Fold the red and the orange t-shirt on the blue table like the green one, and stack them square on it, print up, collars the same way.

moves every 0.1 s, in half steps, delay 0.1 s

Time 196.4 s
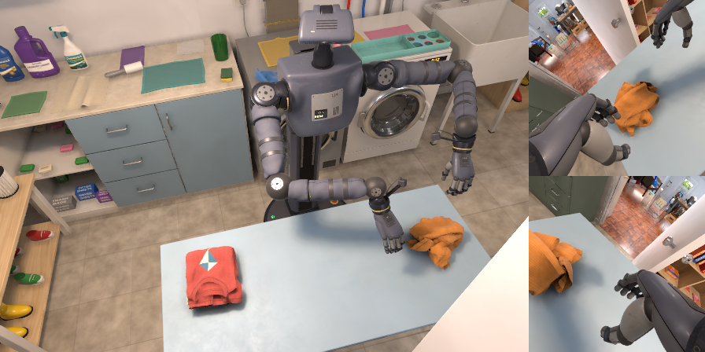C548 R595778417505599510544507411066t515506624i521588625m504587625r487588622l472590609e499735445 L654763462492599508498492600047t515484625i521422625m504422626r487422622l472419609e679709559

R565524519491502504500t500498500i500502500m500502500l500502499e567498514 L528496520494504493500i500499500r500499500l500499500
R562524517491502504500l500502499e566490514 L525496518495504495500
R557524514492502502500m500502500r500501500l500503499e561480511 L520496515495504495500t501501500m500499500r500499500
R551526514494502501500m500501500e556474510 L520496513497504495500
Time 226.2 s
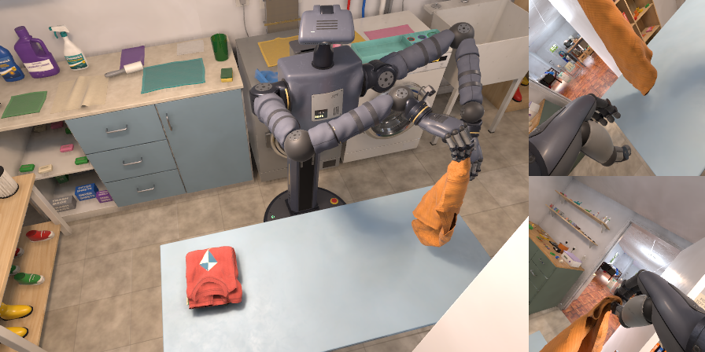C548 R623681422542577452550436442000t516548621i520562626m503557624r488554622l472557609e515686442 L664757472498600492513509599051t515486625i521420625m504420625r487419622l472418609e674677571

R461518491503500503500
R460520490505500503500
R461526491505500503500
R459528492505500505500
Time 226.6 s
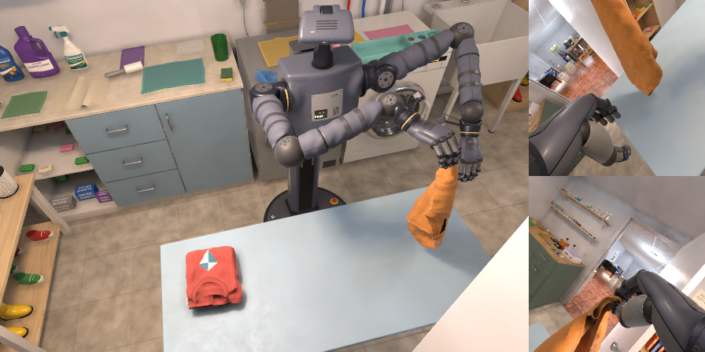C548 R614685420540579454551439440000t516548621i520562626m503557624r488554622l472557609e508689439 L664757472498600491513509599051t515486625i521420625m504420625r487419622l472418610e674677571

R456534491506500507500e454510491
R452540490508500506500
R450542490508500506500e457530492
R450546490508500506500e459540494
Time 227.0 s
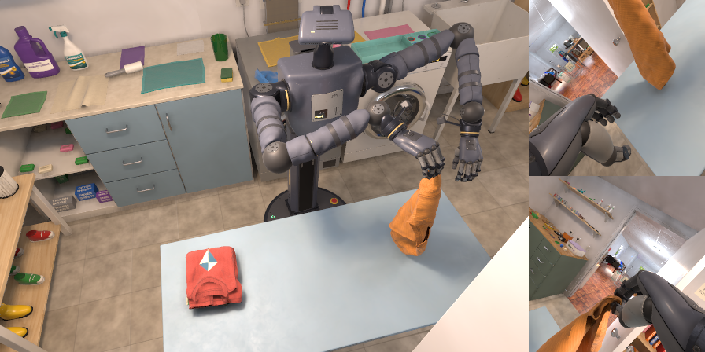C548 R605693418537583457554444437000t516548621i520562626m503557624r488554622l472557609e499692437 L664757472498600491513509599051t515486625i521420625m504420625r487419622l472418610e674677571

R449550488508500508500
R449550488508500508500
R448548489508500506500
R448550489508500506500
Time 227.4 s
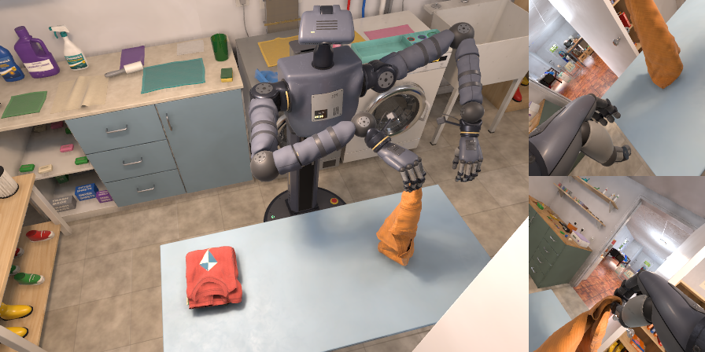C548 R594704416532587462557450434000t516548621i520562626m503557624r488554622l472557609e489700436 L664757471498600491513509599051t515486625i521420625m504420625r487419622l472418610e674677571

R448554489508500506500
R448556489508500508500
R448560489510500508500e447520509
R447562487510500508500
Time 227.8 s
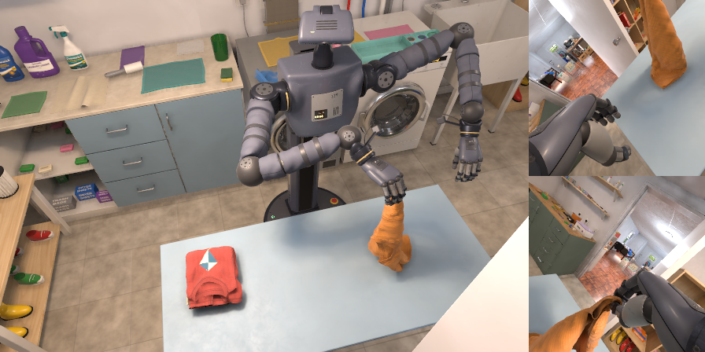C548 R581718413527591468559458431000t516548621i520562626m503557624r488554622l472557609e475707438 L664757471498600492513509599051t515486625i521420625m504420625r487419622l472418609e674677571

R445562487508500508500
R443562488508500508500
R445562487508500506500
R449558488508500506500
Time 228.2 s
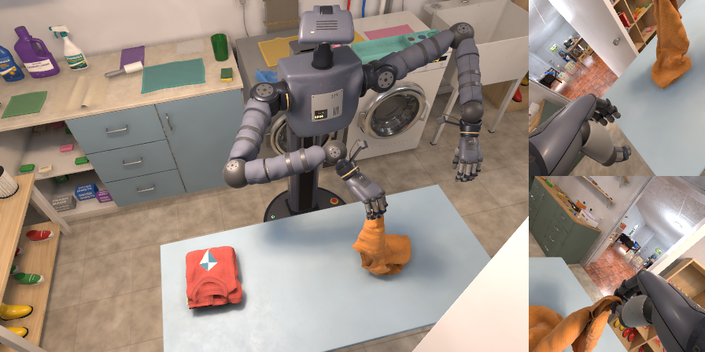C548 R570730411523594473561465429000t516548621i520562626m503557624r488554622l472557609e466711440 L664757471498600492513509599051t515486625i521420625m504420625r487419622l472418610e674677571

R467538494505500505500
hold
hold
hold
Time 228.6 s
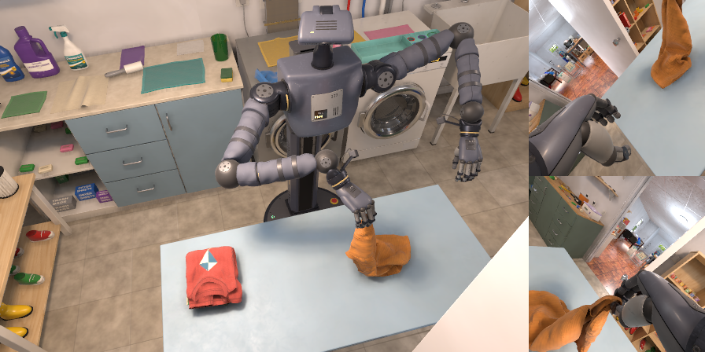C548 R564737410520595476562469428000t516548621i520562626m503557624r488554622l472557609e460715443 L664757471498600491513509599051t515486625i521420625m504420625r487419622l472418610e674677571

hold
hold
hold
hold
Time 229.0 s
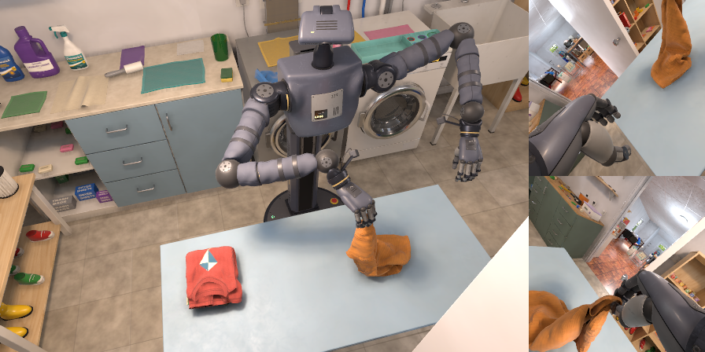C548 R564736410520595476562469428000t516548621i520562626m503557624r488554622l472557609e460715443 L664757471498600492513509599051t515486625i521420625m504420625r487419622l472418610e674677571

R476526496503500503500
R454552489507500504500e460510521
R443564486508500506500e453510524
R443560486508500506500
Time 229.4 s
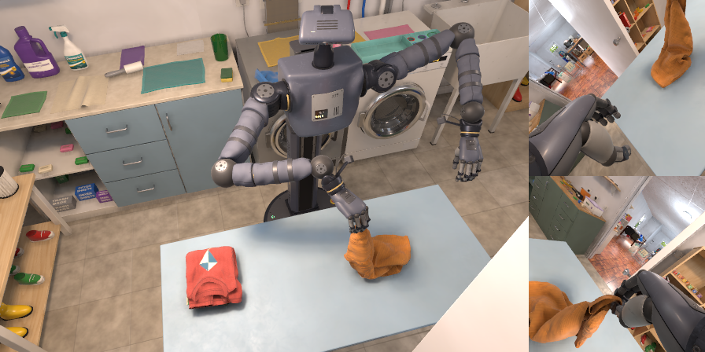C548 R558744408518596479563473427000t516548621i520562626m503557624r488554622l472557609e455716445 L664757472498600491513509599051t515486625i521420625m504420625r487419622l472418609e674677571

R444560490508500506500
R446558489508500506500
R447558487508500506500
R445556487506500507500
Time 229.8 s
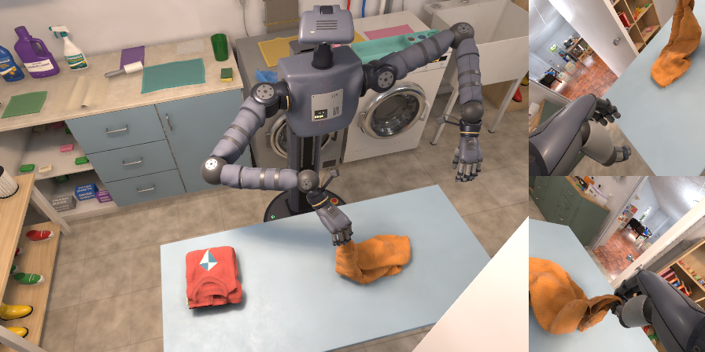C548 R545758405513598485564481426000t516548621i520562626m503557624r488554622l472557609e445719452 L664757472498600491513509599051t515486625i521420625m504420625r487419622l472418610e674677571

R445558487505500505500
R445556487507500504500
R446556489508500506500
R448556489506500507500e478498518
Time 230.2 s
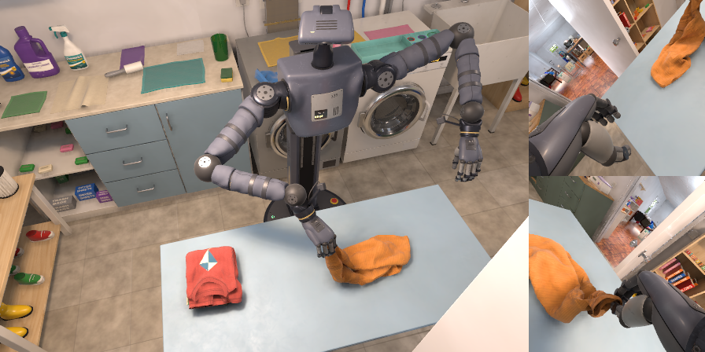C548 R534769403509599490565486425000t516548621i520562626m503557624r488554622l472557609e440720456 L664757471498600491513509599051t515486625i521420625m504420625r487419622l472418610e674677571

R447556487505500505500
R445554487505500505500
R444556490505500505500
R446554489505500505500
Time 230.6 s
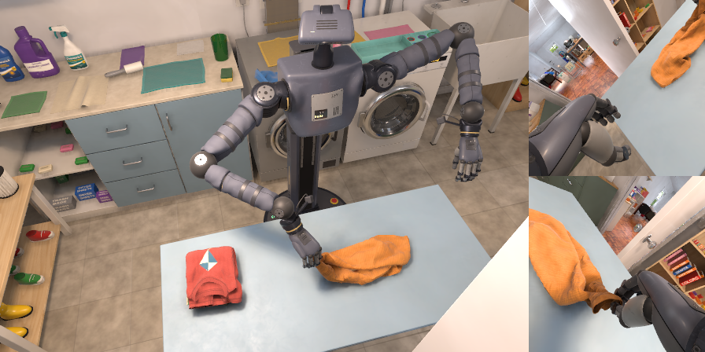C548 R521783400505600494565492425000t516548621i520562626m503557624r488554622l472557609e434721461 L664757471498600491513509599051t515486625i521420625m504420625r487419622l472418610e674677571

R445554487505500505500
R447554487505500505500
R445554487505502505500
R448550489505500505500
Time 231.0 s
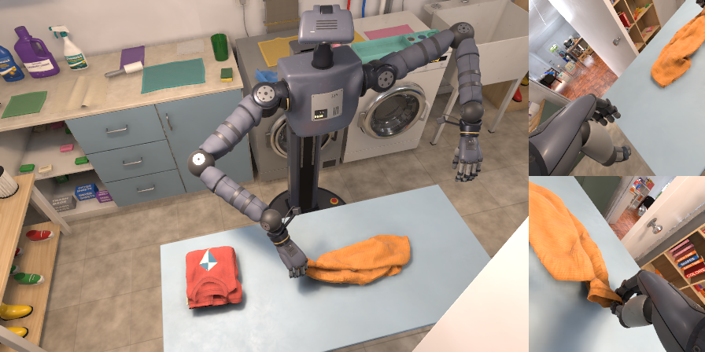C548 R511793398502600498566497425000t516548621i520562626m503557624r488554622l472557609e433722463 L664757472498600491513509599051t515486625i521420625m504420625r487419622l472418610e674677571

R467530494503500503500
R489510499
hold
hold
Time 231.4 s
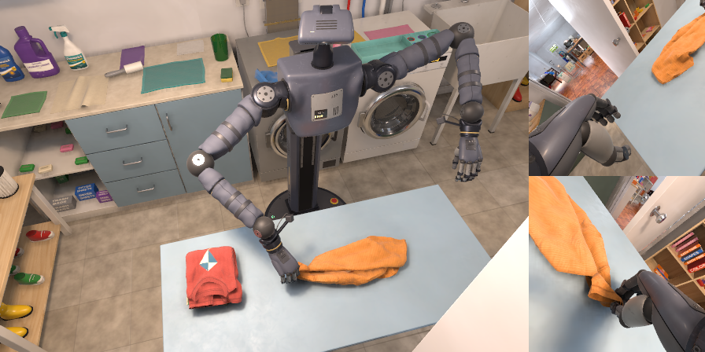C548 R505799397500600500565500424000t516548621i520562626m503557624r488554622l472557609e432722464 L664757471498600492513509599051t515486625i521420625m504420625r487419622l472418609e674677571

hold
hold
hold
L480506472502506500500r500503500l500502500
L461514444502514500500t501494500i500503500m500502500r500505500l500504500
